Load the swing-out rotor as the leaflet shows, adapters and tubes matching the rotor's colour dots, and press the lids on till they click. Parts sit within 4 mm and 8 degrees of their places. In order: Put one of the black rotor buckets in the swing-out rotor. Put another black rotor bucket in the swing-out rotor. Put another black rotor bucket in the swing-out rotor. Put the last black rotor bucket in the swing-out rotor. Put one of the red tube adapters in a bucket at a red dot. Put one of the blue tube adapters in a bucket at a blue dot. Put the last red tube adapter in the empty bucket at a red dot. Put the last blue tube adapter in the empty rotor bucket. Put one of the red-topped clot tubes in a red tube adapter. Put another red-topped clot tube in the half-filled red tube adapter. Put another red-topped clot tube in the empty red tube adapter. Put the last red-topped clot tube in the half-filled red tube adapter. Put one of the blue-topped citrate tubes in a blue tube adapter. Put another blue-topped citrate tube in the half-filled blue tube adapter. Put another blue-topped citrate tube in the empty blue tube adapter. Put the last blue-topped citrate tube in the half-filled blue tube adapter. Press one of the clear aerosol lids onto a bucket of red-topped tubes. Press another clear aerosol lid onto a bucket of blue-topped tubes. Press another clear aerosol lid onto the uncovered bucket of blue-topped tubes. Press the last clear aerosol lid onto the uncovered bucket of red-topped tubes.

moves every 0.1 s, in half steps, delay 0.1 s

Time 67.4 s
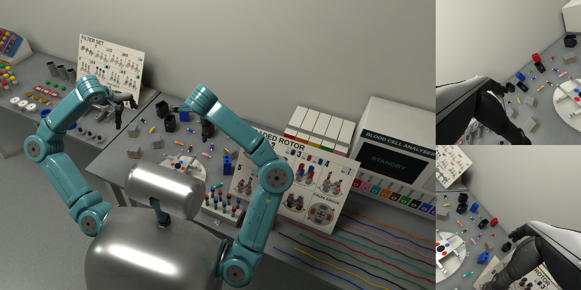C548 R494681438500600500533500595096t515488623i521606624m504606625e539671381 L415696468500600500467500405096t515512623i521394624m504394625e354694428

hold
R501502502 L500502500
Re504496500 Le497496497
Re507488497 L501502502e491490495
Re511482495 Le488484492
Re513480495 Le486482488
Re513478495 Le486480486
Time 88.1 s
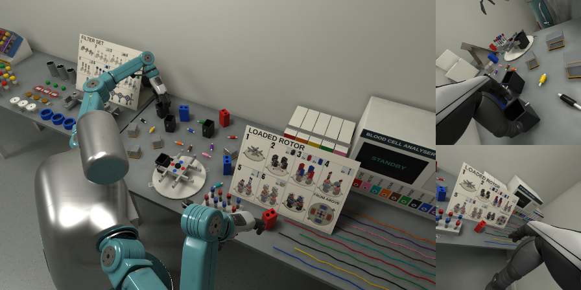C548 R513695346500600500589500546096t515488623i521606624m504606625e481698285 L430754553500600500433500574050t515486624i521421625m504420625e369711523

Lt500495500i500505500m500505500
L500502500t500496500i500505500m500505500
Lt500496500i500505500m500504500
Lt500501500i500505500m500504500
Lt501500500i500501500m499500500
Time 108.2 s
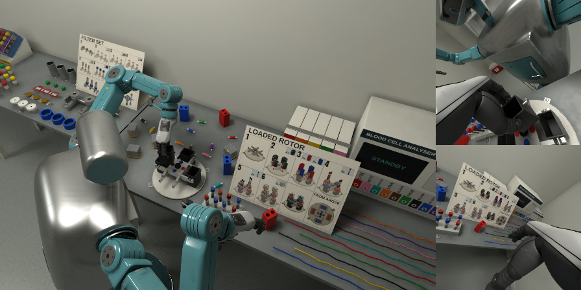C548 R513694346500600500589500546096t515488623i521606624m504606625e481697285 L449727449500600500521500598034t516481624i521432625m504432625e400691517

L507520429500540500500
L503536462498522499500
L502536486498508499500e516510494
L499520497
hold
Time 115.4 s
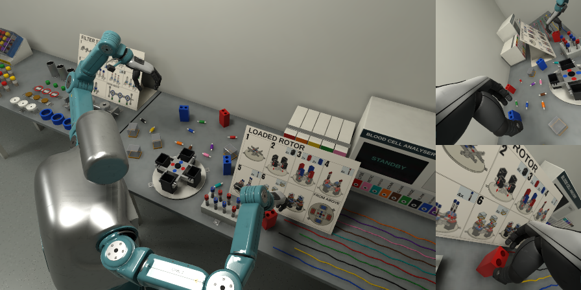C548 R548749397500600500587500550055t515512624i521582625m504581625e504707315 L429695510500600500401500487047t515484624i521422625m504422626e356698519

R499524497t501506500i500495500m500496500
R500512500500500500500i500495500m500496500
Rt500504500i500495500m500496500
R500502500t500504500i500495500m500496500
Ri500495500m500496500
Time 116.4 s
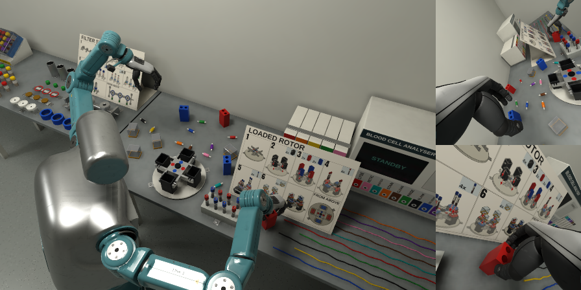C548 R547752397500600500587500550041t516519624i521574625m504575626e504709315 L429695510500600500401500487047t515484624i521422625m504422626e356698519

R499464502t501519496i499487497m500493498
R494434508500498500500
R484414517500496500500
R467412536500492500500
R447426557500486500500e506460542
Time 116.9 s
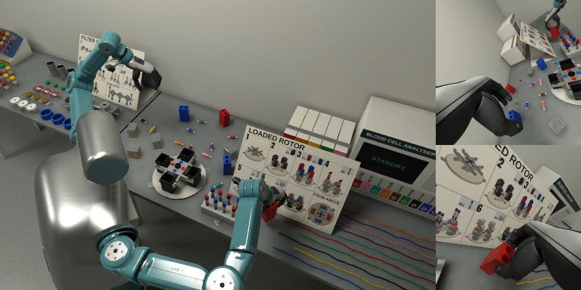C548 R544736401500600500585500552039t515520624i521574625m504574625e504702318 L429695510500600500401500487047t515484624i521422625m504422626e356698519

R432448575500480500500e506462551
R421468586498478499500
R414480587500476500500
R409484583500476500500
R404484576500476500500
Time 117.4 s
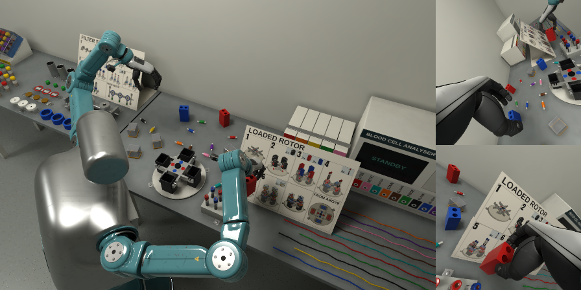C548 R526727420501600500575500566039t515520624i521574625m504574625e506696330 L429695511500600500401500487047t515484624i521422625m504422626e356698519

R398484569499478502500
R395482561501478503500
R390484552502476501500
R387484545500476500500
R386484542500476500500e482472557
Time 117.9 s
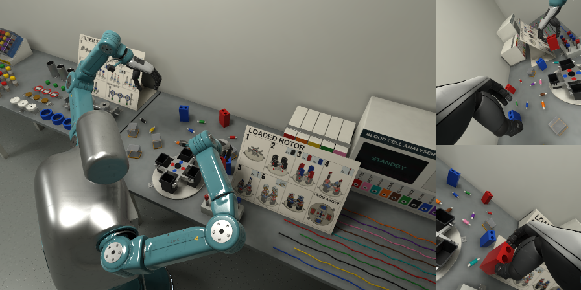C548 R495723438501600499557500582039t515520624i521574625m504574625e504689349 L429695510500600500401500487047t515484624i521422625m504422626e356698519

R394492537500480500500e481474553
R411504529500482500500e485486544
R439520519502488501500e493500532
R469536511501494503500
R488532503
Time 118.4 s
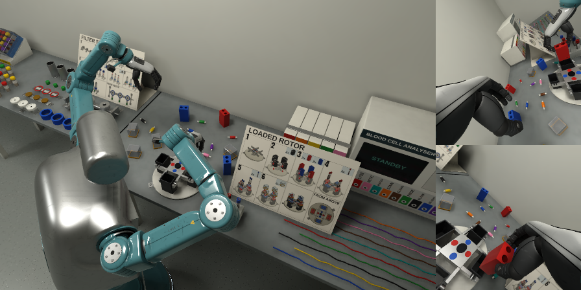C548 R475726445501600500546500589039t515520624i521574625m504574625e501687360 L429695511500600500401500487047t515484624i521422625m504422626e356698519

R496520500
R501506503500498500500
R500500500
hold
hold
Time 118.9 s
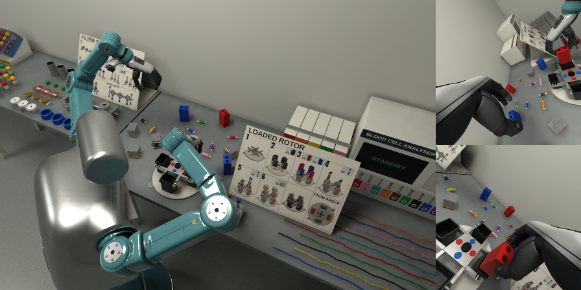C548 R475728445500600500545500589039t515520624i521574625m504574625e502688360 L429695510500600500401500487047t515484624i521422625m504422626e356698519

R503508499501500498500
R503516499
R503522499
R500524500
R500536500
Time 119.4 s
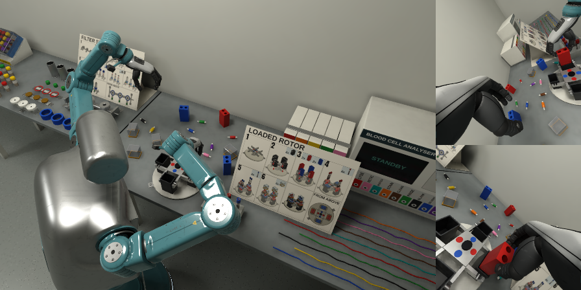C548 R475732445501600500545500589039t515520624i521574625m504574625e502689360 L429695510500600500401500487047t515484624i521422625m504422626e356698519

R500548500
R500554500
R500554500
R500542500
R500528500t500514498i500490499m500495499
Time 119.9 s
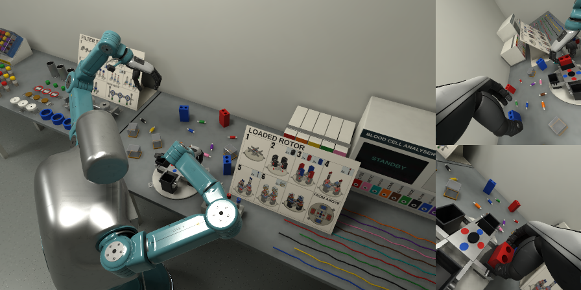C548 R475745445501600500545500589039t515520624i521574625m504574625e504697361 L429695510500600500401500487047t515484624i521422625m504422626e356698519

R500516500t500505500i500497500m500498500
Rt500499500i500501500m500501500
R501504498498500499500m500502500
Rt500499499i500502499m500503500
R500504500t500499500i500503500m500504501
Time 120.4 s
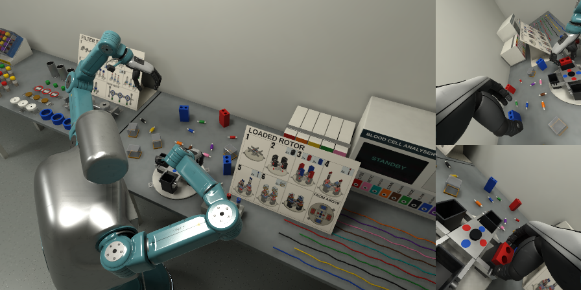C548 R475747444502600500545499589043t515517624i521575625m504574624e504698361 L429695510500600500401500487047t515484624i521422625m504422626e356698519

Rt500497500i500505500m500506501
hold
Rm500502500
R500484500i499500500 L507510509500502500500t500504500i500496500m500496500
R501458498i500499500 L522528525500504500500
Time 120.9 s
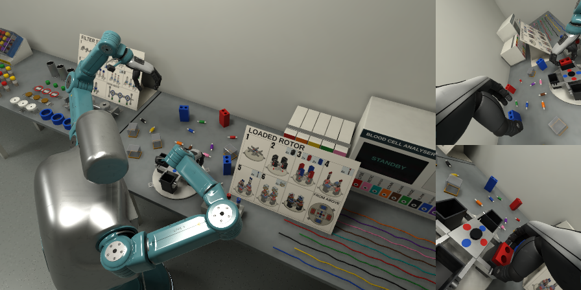C548 R475747444501600499545500589051t515514624i521580625m504580625e504697361 L429696511500600500401500488048t515485624i521422625m504421626e356698519

R507444483500504500500i501500500 L537552545500508500500
R517446455500510500500i501500500 L553572563500510500500
R528448425500514500500 L562584573500512500500
R539448401500518500500 L567590577500514500500
R544448388500520500500e497476385 L567590577501514498500
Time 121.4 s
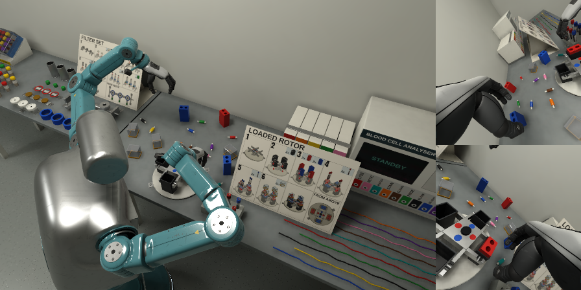C548 R480734433502600500552499586051t515514624i521579625m504580625e504692352 L441712525499600499400499496054t515488624i521419625m504418626e357702520

R546448385500522500500 L566592579503512499500
R545448382499522502500 L562590573503512499500
R547448383499522502500 L553590563501510498500
R547448383497520501500 L538582543501506498500
R545448382497520501500 L519570521
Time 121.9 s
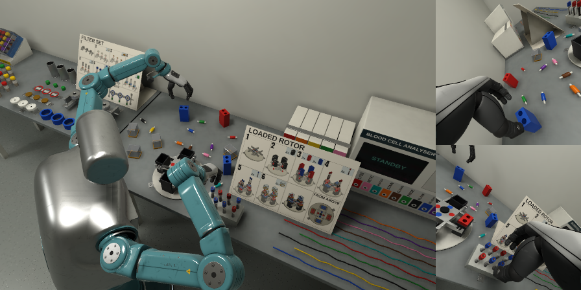C548 R493719400501600500568499573051t515514624i521579625m504580625e500690315 L457738544500600499400500507054t515488624i521419625m504418626e369705523

R545446382497522501500 L508548508501502498500
R545446382500522500500e450514410
R547448383500522500500 L502504501
R547448383497522501500
R546448385497522501500
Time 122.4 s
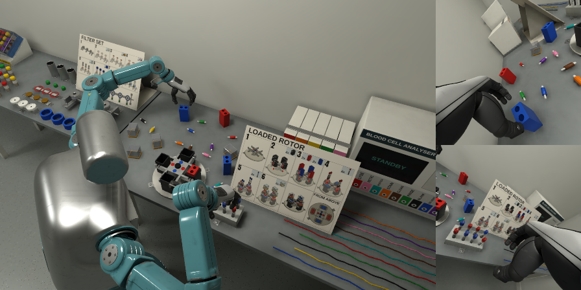C548 R504705369500600500581499558051t515514624i521579625m504580625e487695292 L458744545500600500400500508054t515488624i521419625m504418626e369707523

R544448388498522499500
R539456401498518499500
R531466424499514502500
R520480454
R509492480498504499500
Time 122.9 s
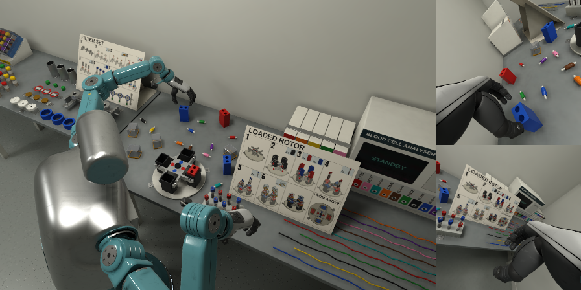C548 R513695346499600501589500546051t515514624i521579625m504580625e482698285 L458744545500600500400500508054t515488624i521419625m504418626e369707523

hold
hold
hold
hold
L501516498
L501534498502502501500
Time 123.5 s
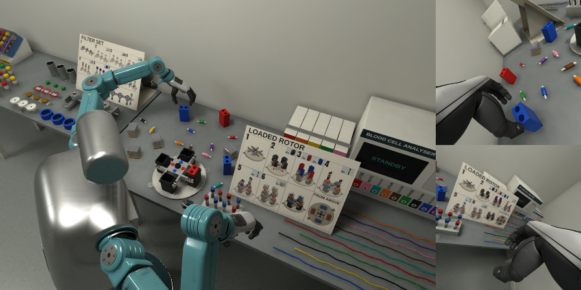C548 R513694346500600500589500546051t515514624i521579625m504580625e481698285 L458744545500600500400500508054t515488624i521419625m504418626e369706523

L498542499
L500536500t500496500i500503500m500503500
L500524500t500494500i500505500m500506500
L500512500i500505500
Lt500495500i500505500m500506500
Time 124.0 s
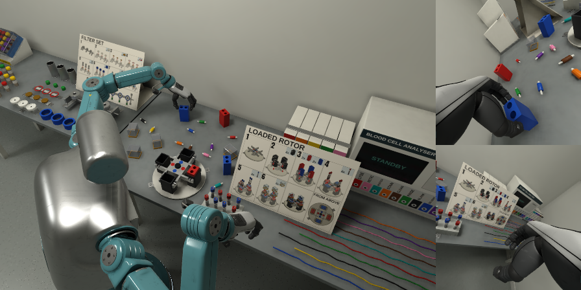C548 R513694346500600500589500546051t515514624i521579625m504580625e482698285 L459752545500600500400500508047t515484624i521422625m504422626e369709523

Lt500496500i500505500m500506500
L500500500t500501500i500505500m500503500
Lt500497500i500502500m500502499
Lt501489498i500505499m500503498
Lt502481496i500508498m500505498
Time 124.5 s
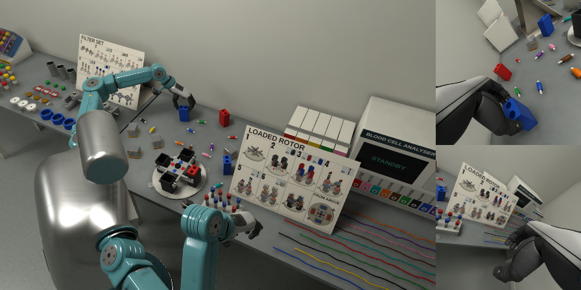C548 R513694346500600500589500546051t515514624i521579625m504580625e482698285 L458753545500600500400500508041t515482625i521426625m504426625e369709523

Lt502480496i500510498m500506498
L500484500t501481496i500512497m500508498
L501458498
L502428486500502500500
L504408467500506500500
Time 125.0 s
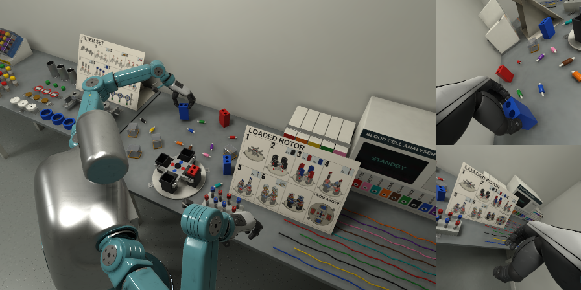C548 R513694346500600500589500546051t515514624i521579625m504580625e482698285 L459745544500600500400500509039t515481624i521427625m504427625e369707523

Re498500499 L508410436500510500500e505470498
L514432403500514500500e503474497
L515458380499518502500e505482498
L517476370499520502500e507488499
L517484366498520499500e516484498
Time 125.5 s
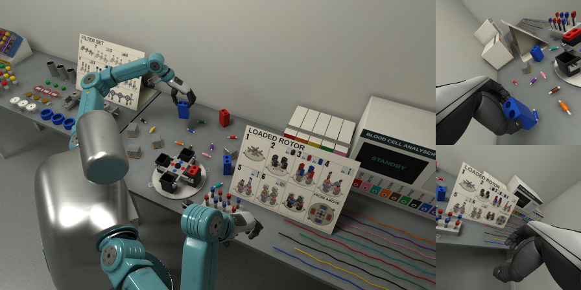C548 R513694346500600500589500546051t515514624i521579625m504580625e481698285 L461729522500600501402500520039t515481624i521427625m504427625e370702523

R500500500 L517486366498520499500
L517486366498520499500
L517486366497520501500
L516488372497520501500e553470493
L515490385500518500500e552468490
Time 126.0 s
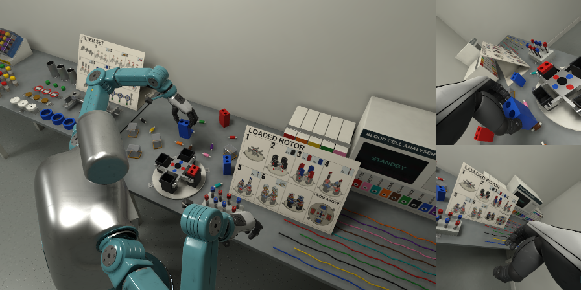C548 R513694346500600500589500546051t515514624i521579625m504580625e481698285 L465726486500600500407500537039t515481624i521427625m504427625e378697522

L512500412500514500500e541476492
L508518447498508499500
L503524477
L499514493
hold
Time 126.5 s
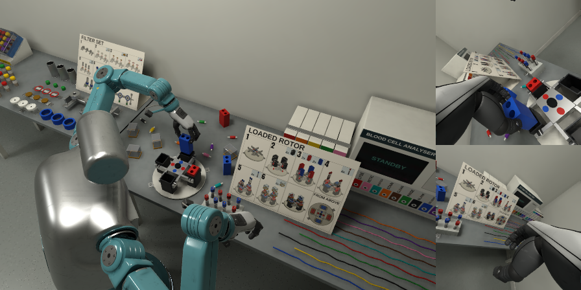C548 R513694346500600500589500546051t515514624i521579625m504580625e481698285 L467728470500600500411500545039t515481624i521427625m504427625e387693520

hold
L502500501
L502502501
L501508503500502500500
L500514504
L501520503
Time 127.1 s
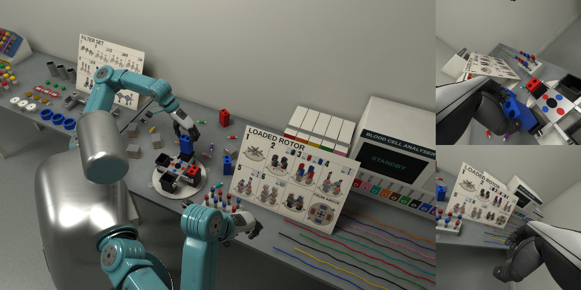C548 R513694346500600500589500546051t515514624i521579625m504580625e481698285 L468729470500600500411500546039t515481624i521427625m504427625e387693521

L500524500
L500534500
L500546500
L500554500
L500556500
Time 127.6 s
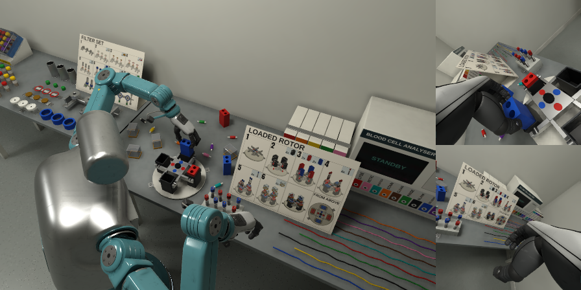C548 R513694346500600500589500546051t515514624i521579625m504580625e481698285 L468739470500600500411500546039t515481624i521427625m504427625e387698522

L500544500e499510502
L500530500t500486497i499508498m501505499
L500516500t500495500i500503500m500502500
Lt500501500i500499500m500499500
L498506499502500501500t500501500m500498500
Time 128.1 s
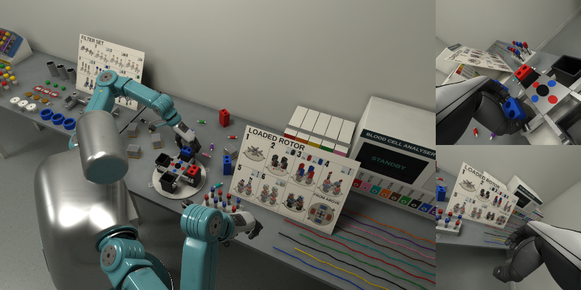C548 R513694346500600500589500546051t515514624i521579625m504580625e481698285 L468747470501600500411501546041t515482624i521427625m504427625e386700522

Lt500501500i500498500m500497500
Lt500501500i500497500m500497501
Lt500503500i500495500m500494501
Lm500493501
Li500498500
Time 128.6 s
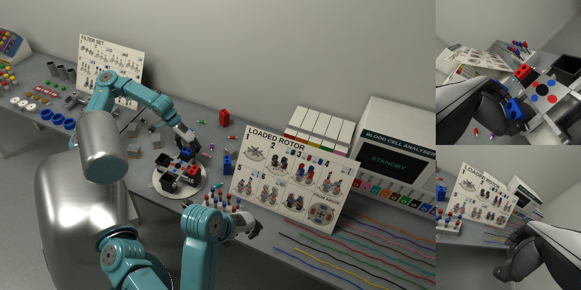C548 R513694346500600500589500546051t515514624i521579625m504580625e481698285 L468747470501600501411500546046t515485624i521423625m504425625e386700522

Lm500499500
hold
L502486501
L502462501i500499500
L506454511500496500500t500499500i500500501m500501500
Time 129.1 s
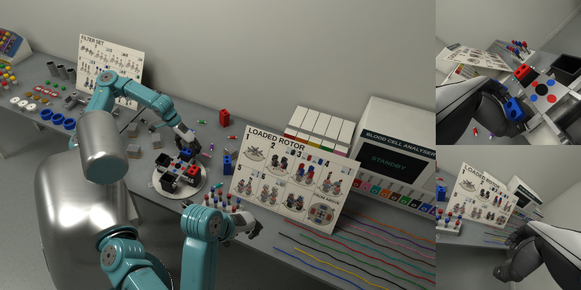C548 R513694346500600500589500546051t515514624i521579625m504580625e481698285 L468746470500600501411500546051t515487624i521421625m504420625e387699522

L516466529500488500500t500494500i500503500
L533482554500476500500t500497500i500502500m500502500
L550498581500464500500t500497500i500502500
L562506599500456500500t501491498i500506499m500504499e516496498
L567510608500454500500t500499500i500501500m501500500e524494495
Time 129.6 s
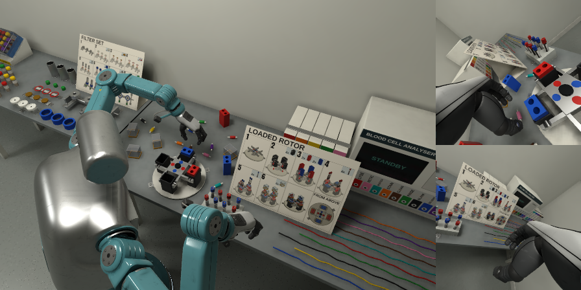C548 R513694346500600500589500546051t515514624i521579625m504580625e481698285 L476740484500600500404500527045t515483624i521423625m504422625e389698521

L568508610500452500500t500493499i500505500m500503500e534496493
L568510610500450500500t499504501i500498501m500501501e536496492
L568508610501450498500
L568508610501452498500
L566510609503452499500t500502500
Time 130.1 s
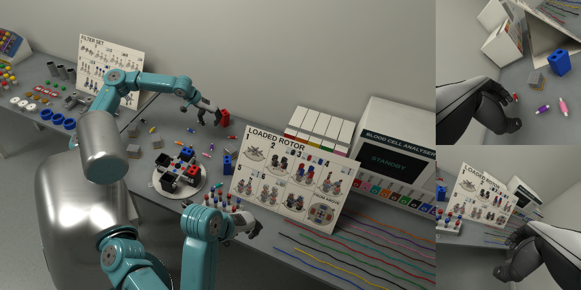C548 R513694346500600500589500546051t515514624i521579625m504580625e481698285 L494742512499600499401499484041t515481624i521425626m504424626e400697519

L565510607503454499500
L557508590503460499500
L543506567501468498500
L527502542501480498500
L511502520
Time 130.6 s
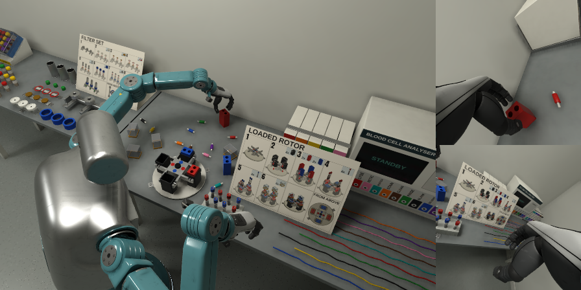C548 R513694346500600500589500546051t515514624i521579625m504580625e481698285 L507744534500600499412499452043t515482624i521424626m504424626e414699513

hold
L500500500
hold
hold
hold
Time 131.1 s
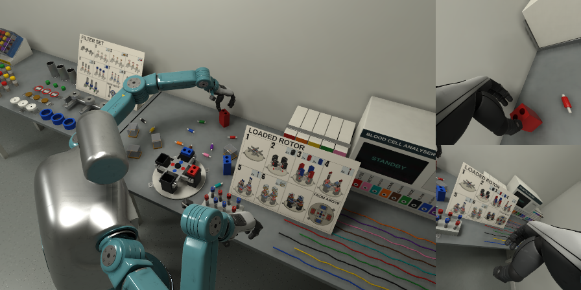C548 R513694346500600500589500546051t515514624i521579625m504580625e481698285 L509744536500600499414500449043t515482624i521424626m504424626e416700512

L498516499502498501500e497498501
L497532501502496501500e495502502
L497538501
L498534499t500497500i500504500m500503500
L500524500t500495500i500507500m500506500
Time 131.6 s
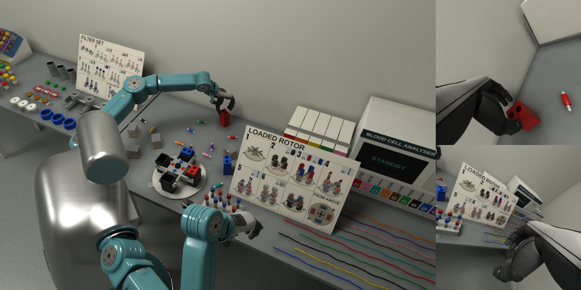C548 R513694346500600500589500546051t515514624i521579625m504580625e481698285 L508750536500600500415500448043t515482624i521424626m504424626e415701513

L500512500t500495500
L500504500t500495500i500507500m500506500
Lt500496500i500507500m500506500
Lt500501500i500507500m500506500
Lt500496499i500504499m500501499
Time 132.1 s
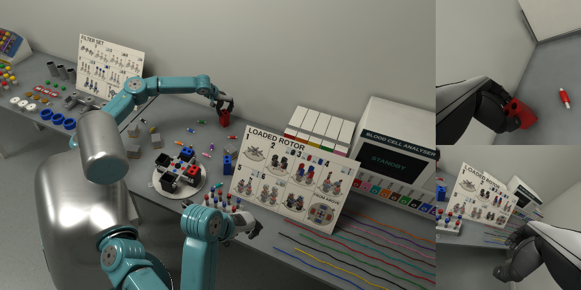C548 R513694346500600500589500546051t515514624i521579625m504580625e481698285 L508752536500600500415500448030t515478625i521433626m504433626e415702513

Lt501488497i500506497m500502498
L500502500t502480495i499509496m500503498
Lt502479495i499511496m500505498
L500484500t502481495i499512496
L500456500
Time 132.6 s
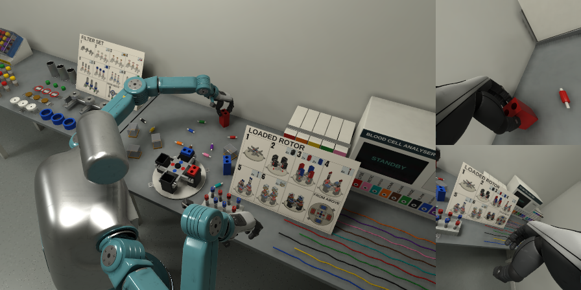C548 R513694346500600500589500546051t515514624i521579625m504580625e481698285 L508753536500600500415500448027t515476624i521434625m504433625e415702513

L500426500
L500406500
L501406498
L499422497e507462483
L498448499
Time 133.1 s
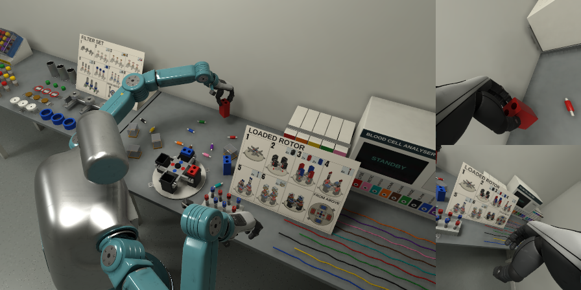C548 R513694346500600500589500546051t515514624i521579625m504580625e481698285 L508732536500600500415500448027t515476624i521434625m504433625e417693510

L500476500
hold
hold
hold
B500499501
B499491509
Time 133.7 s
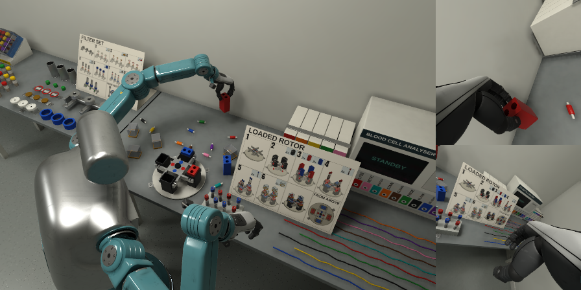C548 R513694346500600500589500546051t515514624i521579625m504580625e482698285 L508728536500600500415500448027t515476624i521434625m504433625e417692509

L500498500 B498478522
B498464537
B498452549
B497445556
B497443558
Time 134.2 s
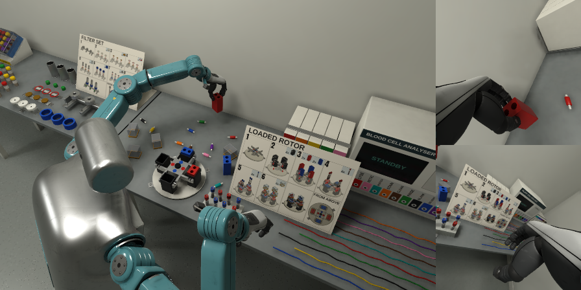C548 R522694347500600500584500555051t515514624i521579625m504580625e497698283 L497727535500600500421500439027t515476624i521434625m504433625e410692499

B497446555
B497454548
B498466536
B499481521
L497502503
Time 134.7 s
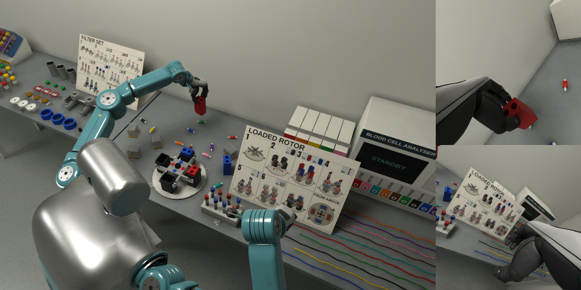C548 R540694350500600500571500570051t515514624i521579625m504580625e528698283 L478727530500600500434500425027t515476624i521434625m504433625e399692476

hold
hold
hold
hold
hold
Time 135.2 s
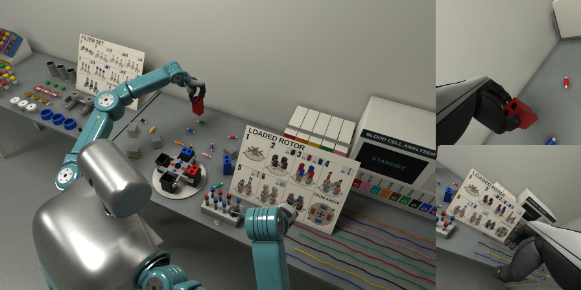C548 R540694351500600500571500571051t515514624i521579625m504580625e528698283 L477728530500600500435500424027t515476624i521434625m504433625e399692477

hold
L487498475500514500500
L474496445500530500500t501482496
L455494415500546500500
L446494394500558500500
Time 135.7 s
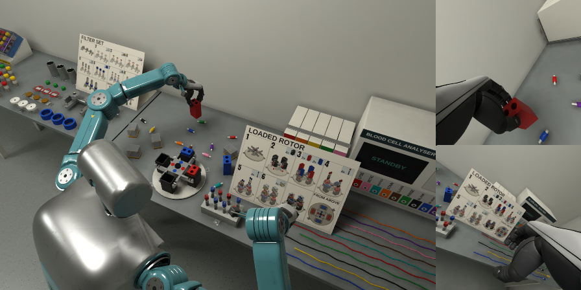C548 R539694351500600500571500571051t515514624i521579625m504580625e528698283 L472727520500600501422500438027t515476624i521434625m504433625e386692479

L441492382500566500500e397512502
L438492379499568502500e406510495
L437494378499568502500
L438494376499568502500
L438494376499568502500
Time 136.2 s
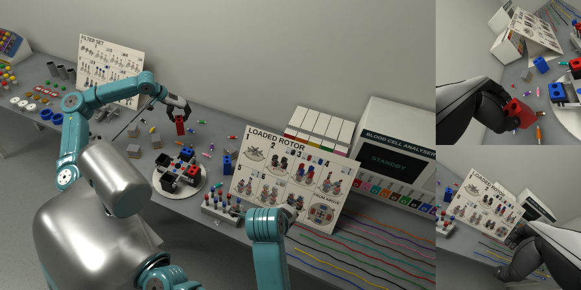C548 R540694351500600500571500571051t515514624i521579625m504580625e528698283 L456725489500600502400501493027t514476624i521434625m504433625e363696479

L438494379499566502500
L443494389499562502500e465510491
L451498404499554502500e475504492
L467514434499538502500e483508495
L482526463497520503500e489510498
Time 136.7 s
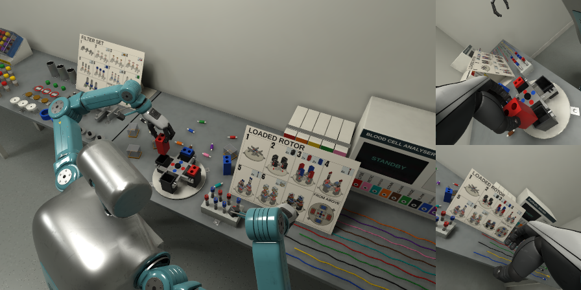C548 R539694350500600500571500571051t515514624i521579625m504580625e528698283 L443725464501600502409500541027t514476624i521434625m504433625e354700476

L493522486497508503500
L498508496
hold
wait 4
L499500502
hold
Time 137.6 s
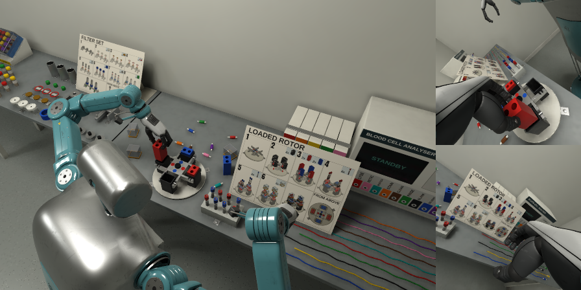C548 R540694351500600500571500571051t515514624i521579625m504580625e528698283 L442728462500600501410499544027t514476624i521434625m504433625e353700476

hold
hold
L503506500500500497500
L503514500
L503520500
L500524500
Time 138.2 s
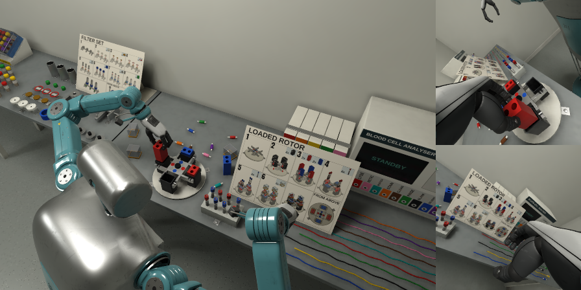C548 R540694351500600500571500571051t515514624i521579625m504580625e528698283 L442730462501600501410500544027t514476624i521434625m504433625e353701476

L500536500
L501546498
L502554501
L500556500
L500544500
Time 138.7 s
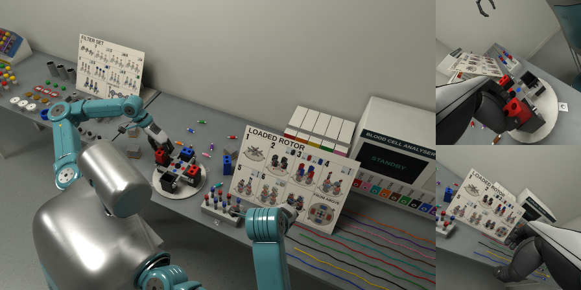C548 R540694351500600500571500571051t515514624i521579625m504580625e528698283 L442742462501600501410500544027t514476624i521434625m504433625e351705476

L500530500t501486497i500509498m500504499
L501516498t500495499i500503499m500501499
Lt500501500i500499500m500499500
L500504500t500501500i500499500
Lt500502500i500498500m500498501
